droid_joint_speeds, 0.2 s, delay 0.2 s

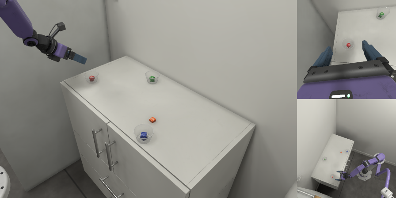R joints -54 3 43 105 73 -30 138, 484 435 959, 74 15 -66, 19 -98 0, 94. Camera 105 -434 1415, 54 58 -61, 73 -68 0

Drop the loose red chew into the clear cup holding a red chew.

done
